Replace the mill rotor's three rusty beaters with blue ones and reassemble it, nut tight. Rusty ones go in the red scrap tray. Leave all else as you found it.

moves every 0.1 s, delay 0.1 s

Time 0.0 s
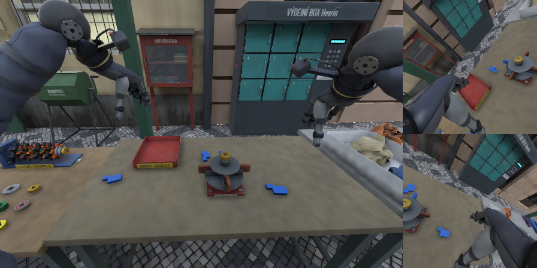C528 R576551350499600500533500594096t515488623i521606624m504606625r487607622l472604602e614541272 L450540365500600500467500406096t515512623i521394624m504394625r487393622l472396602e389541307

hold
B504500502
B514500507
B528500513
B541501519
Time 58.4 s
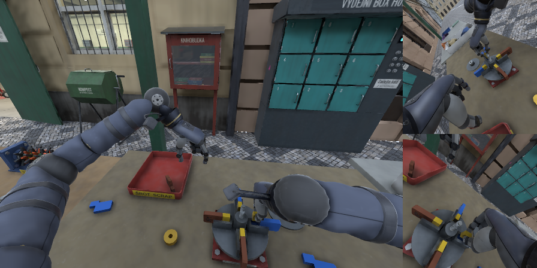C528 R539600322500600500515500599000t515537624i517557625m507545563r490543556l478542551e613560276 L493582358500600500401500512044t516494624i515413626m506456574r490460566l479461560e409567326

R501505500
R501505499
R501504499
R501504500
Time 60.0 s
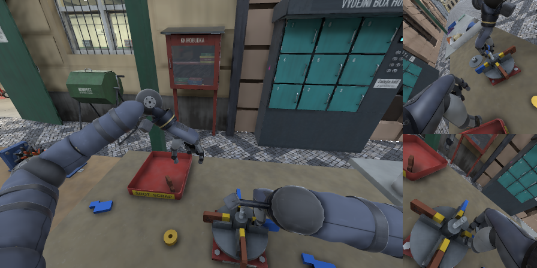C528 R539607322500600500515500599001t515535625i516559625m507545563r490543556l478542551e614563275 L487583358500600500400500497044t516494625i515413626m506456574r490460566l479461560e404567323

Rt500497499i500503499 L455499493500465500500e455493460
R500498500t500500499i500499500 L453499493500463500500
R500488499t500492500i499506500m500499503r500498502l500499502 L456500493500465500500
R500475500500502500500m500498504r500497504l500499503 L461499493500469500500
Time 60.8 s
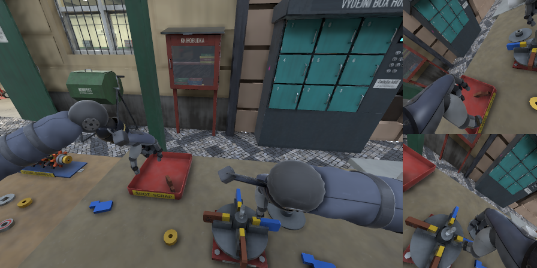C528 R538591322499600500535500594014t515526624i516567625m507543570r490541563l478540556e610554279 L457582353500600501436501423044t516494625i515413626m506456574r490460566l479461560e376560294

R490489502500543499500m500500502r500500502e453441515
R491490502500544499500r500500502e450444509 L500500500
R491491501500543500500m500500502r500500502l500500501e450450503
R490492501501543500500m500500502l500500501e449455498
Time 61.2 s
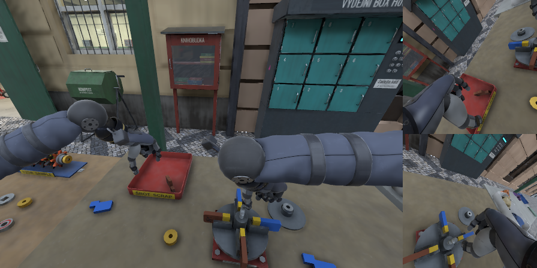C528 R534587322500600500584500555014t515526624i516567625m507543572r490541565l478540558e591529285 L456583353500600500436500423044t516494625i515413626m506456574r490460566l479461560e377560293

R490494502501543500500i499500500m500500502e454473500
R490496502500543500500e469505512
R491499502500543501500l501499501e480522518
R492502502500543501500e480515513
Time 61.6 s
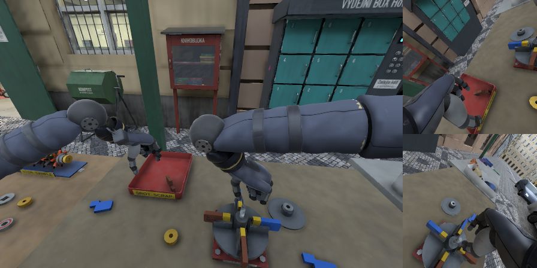C528 R529584323500600500600500493014t515526624i515567625m507543573r490541566l478540559e573519287 L456582353500600500436500423044t516494625i515413626m506456574r490460566l479461560e377560294

R491503501500543500500e478506507 L501500500
R489503500500543500500e481505505
R489506501501543500500e489511506
R491508502501543500500e499519509
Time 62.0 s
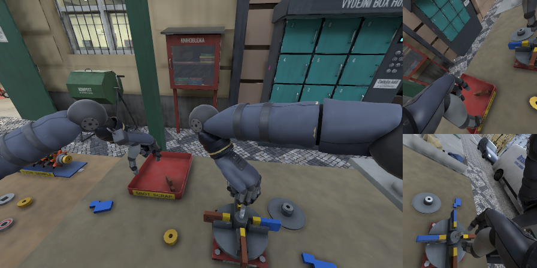C528 R525585324500600500575500434014t515526624i515567625m507543574r490541566l479539560e564523291 L456582353500600500436500423044t516494625i515413626m506456574r490460566l479461560e377560294

R492510502500543501500e509528511
R491511501500543501500e517535511
R491514501500542500500e521536508
R491518501500540500500e521531505
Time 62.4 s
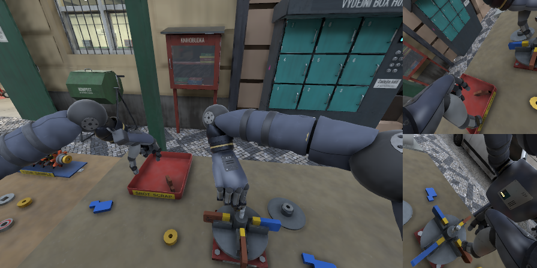C528 R520590324500600500520500402014t515526624i515567625m507543574r490541566l479539560e566535295 L456582353500600500436500423044t516494625i515413626m506456574r490460566l479461560e376560293

R494527500501527500500e517526503
R498535499501512500500t500505500i500497500e511526503
R500531500t500506500i500496500e506522502
R500521500
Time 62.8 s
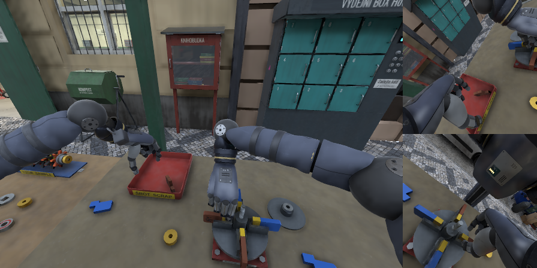C528 R518604325501600500487500401010t515529625i515565625m507543574r490541566l479539560e573550297 L456582353500600500436500423044t516494625i515413626m506456574r490460566l479461560e376560293

R500510500500500500500t500505500i501496500
Rt500505500i501496500
Rt500505500i501496500
Rt500505500i500496500
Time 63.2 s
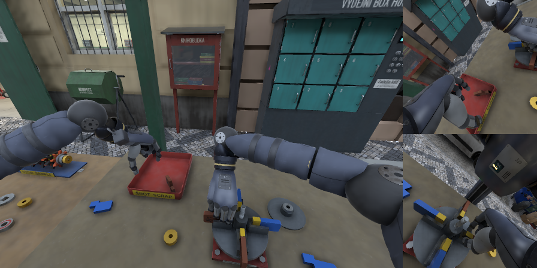C528 R518607325501600500487500401003t515534625i516561625m507543574r490541566l479539560e573551297 L456583353500600500436500423044t516494625i515413626m506456574r490460566l479461560e376560293

Rt500503500i500496500
Rt500504499i500496499
Rt501510496i501490496m500500498r500500498l500501498
Rt502517493i503485494m500500497r500500497l501500497
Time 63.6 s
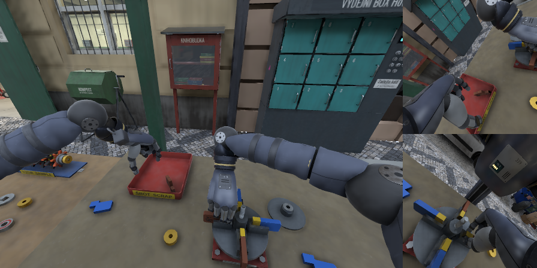C528 R518606325501600500487500401001t515536625i516559626m507543574r490541566l479539560e573551297 L456583353500600500436500423044t516494625i515413626m506456574r490460566l479461560e376560293

R500498500t502520491i503482492 L502500499t500497500i500503500
R500490500t503526488i505476489m500500497r500500497l501500497 L509501495500497500500t500489500i500511500
R501478500i505475488m500500497r500500497 L519502490500494501500i500511500
R504466499500502500500m500500497l500500498 L530502485500492501500t500490500i500511500
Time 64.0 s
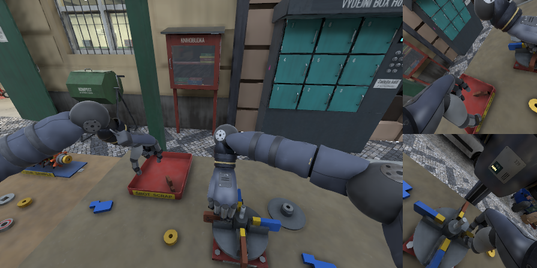C528 R519604325501600500487500401000t515538624i516558625m507543570r490540562l479539556e573550297 L459583351500600500439500421035t516488625i515419626m506456574r490460566l479461560e377560294

R511457499500505500500m500500497r500500497l500500498 L537503481501490500500t500491500
R523456500500512500500m500500497l500500498 L540504479501488500500t500492500i500506500
R534458500500518500500t503526489m500500497r500501497l500501498 L541505479500487500500t500500499i500505499e534503540
R541460500500521501500 L542504479499488500500t500491498i501515497m500500498r500500498l500499498e543500542
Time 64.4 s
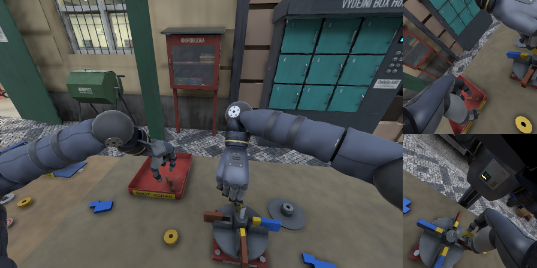C528 R526586325501600500474500403000t515538624i516558625m507544566r490540559l479540553e579542294 L475585343500600501452501412020t515477625i515428626m506456574r490460566l479461560e386563307

R543462500500522500500i505475488m500500497r500501498l500501498 L542504479500488500500t500497499i500504499m500501500r499500500l500499500e550501542
R545467500500524500500 L541504479500488500500t500486497i501511497m500500498r500500498l500500498e555497539
R548473500500526500500 L540505479500488500500t500502501i499494501m500500502r500500501l500500501e556486534
R553482500500527500500m499501499r499501499l500501499 L541505479500488500500e556472527
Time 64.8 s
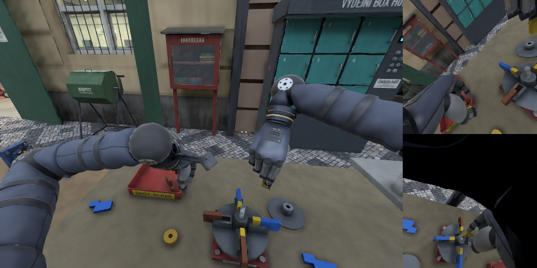C528 R544570325500600500443500418000t515538624i516558625m507544563r491541557l479541551e595534285 L492586335500600500468500405007t515469622i516439623m506457572r490460565l478461558e406562324

R556490499500528500500 L540507479500488500500i499492502m500500502e555465520
R556499499500529500500 L533517482500489500500e548472513
R555505500500529500500 L525528487500492500500e537483508
R550510501500527500500 L513533494499496499500e521495503
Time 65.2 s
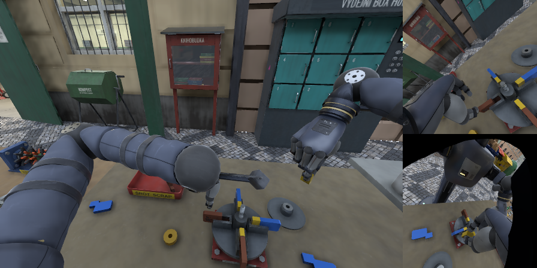C528 R571568325500600500411500454000t515538624i516558625m506545563r490542556l478542551e615534268 L509594326499600501485501401016t515475624i515431625m506456574r490460566l478461560e432549335

R543512500500523499500 L503533498t500495500i500503500e505508502
R532510500500517499500 L498527500i500504500e499511501
R521507500500512500500 L498518500500500500500t500495500i500504500e500509501
R511504500500506500500 L499509500t500496500i500504500
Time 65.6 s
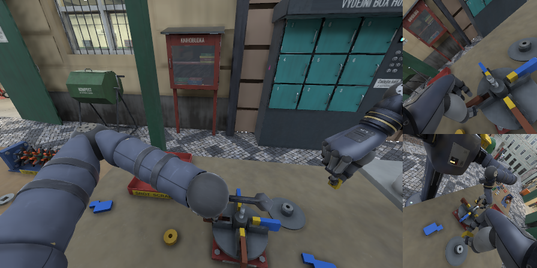C528 R585572325500600500402500478000t515538624i516558625m506545563r490542556l478542551e622537260 L510605326500600500487500401011t515471624i516434625m506457574r490460566l478461560e434551335

Lt500496500i500504500
Li500504500
Lt499496500i500505500
Lt499496500i500505500
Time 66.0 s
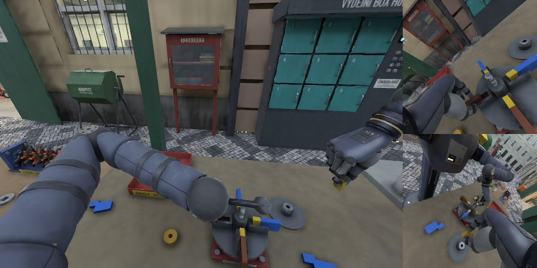C528 R587573325500600499402500482000t515538624i516558625m506545563r490542556l478542551e623537258 L510606326499600500487500401005t516467624i516438625m506457574r490460566l478461560e434553335

Lt499496500i500505500
Lt500499500i500501500
Lt501490496i502511496m500500498r500500499l501500499
Lt503480492i504520491m500500497r500500497l501500497
Lt503473488i505527487
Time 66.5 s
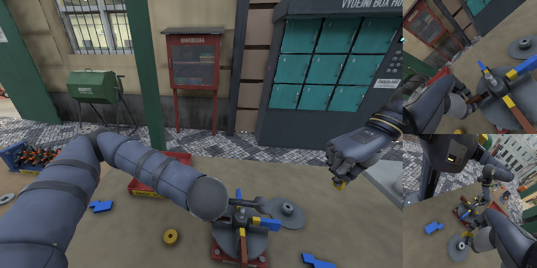C528 R587572325500600500402500481000t515538624i516558625m506545563r490542556l478542551e623537258 L510606326499600500487500401001t515465624i516441626m506456574r490460566l478461559e434553335

Lm500500497r500500497
Lm500500497r500500497l501500498
Lm500500497l501499498
Lm500500497r500500497l500499498
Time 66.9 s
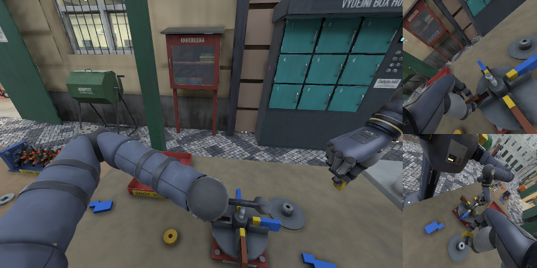C528 R587572325500600500402500481000t515538624i516558625m506545563r490542556l478542551e623537258 L510606326499600500487500401000t515463624i517443625m506456570r490460562l479460556e434553335

Lm500500497r500500497l500500498
hold
Lt503474489m500500497r500499497l500499498
L500498499
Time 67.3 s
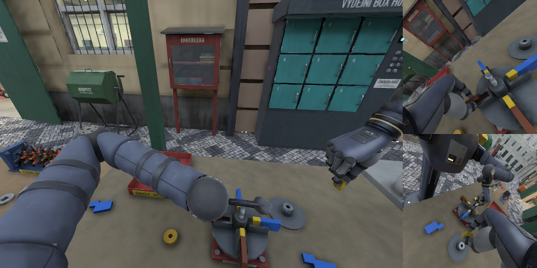C528 R587572325500600500402500481000t515538624i516558625m506545563r490542556l478542551e623537258 L510606326499600500487500401000t515463624i517443625m506456567r490460559l479460553e434553335

L500491499m500500497l500499498
L500482500
L500472500m500499498r500499499l500499499e498480497
L497464501500499500500e494468494
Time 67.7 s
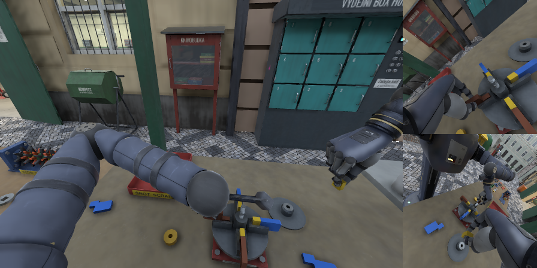C528 R587573325500600499402500481000t515538624i516558625m506545563r490542556l478542551e623537258 L510602325499600500487500401000t515463624i517443625m506456563r490459557l478459551e434551335

L485463510500496500500e479471490
L471470521500492500500t504474488r499498499e465484487
L459486530500489500500e455499485
L453501534500487500500
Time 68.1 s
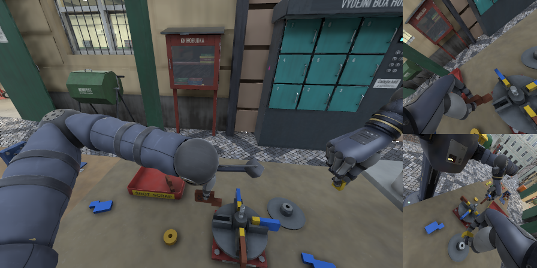C528 R587573325500600500402500481000t515538624i516558625m506545563r490542556l478542551e623537259 L499588334499600500497500400000t515463624i517443625m506455563r490457556l478458551e420541330

L451508535500486500500
L451508535500486501500
L451508536500486501500
L451508535501486500500e465511477
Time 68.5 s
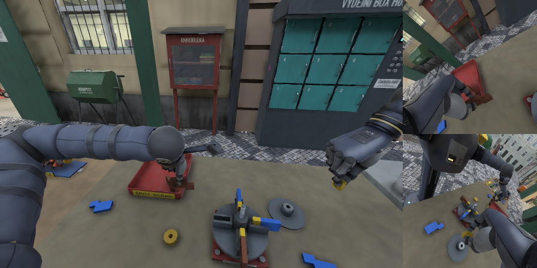C528 R587572325500600500402500481000t515538624i516558625m506545563r490542556l478542551e623537258 L480591347499600499515500401000t515463624i517442625m506455563r490457555l478458551e406546323

L451509535501486500500e471509478
L451508535500486501500e476510481
L451508535500486501500e481508483
L453510535501487500500
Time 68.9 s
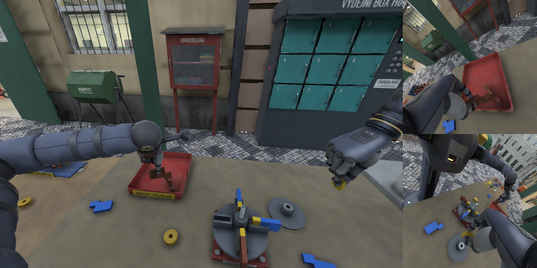C528 R587573325500600500402500481000t515538624i516558625m506545563r490542556l478542551e623537258 L459596362499600499536499407000t515463624i517442625m506455563r490457555l478458551e393552314

L459521530501489500500
L468533523501491501500
L483539512500495501500
L495537504500498500500t505474489
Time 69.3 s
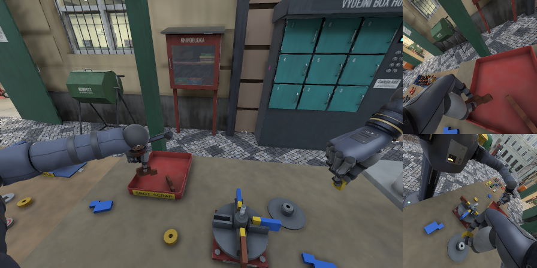C528 R587572325500600500402500481000t515538624i516558625m506545563r490542556l478542551e623537258 L442607374499600499550500413000t515463624i517442625m506455563r490457555l478458551e387555309

L501528500
L502519499501500500500
L501509499
hold
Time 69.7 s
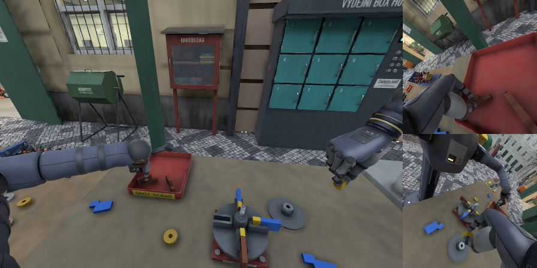C528 R587572325500600500402500481000t515538624i516558625m506545563r490542556l478542551e623537258 L442618374499600499550500414000t515463624i517443625m506455563r490457555l478458551e387559309

hold
hold
R510499499500507500500 L500501499t503486495i502514495
R522499498500514500500 Lt501500500i500501500
R534500496500520500500 Lt500502500i500499500
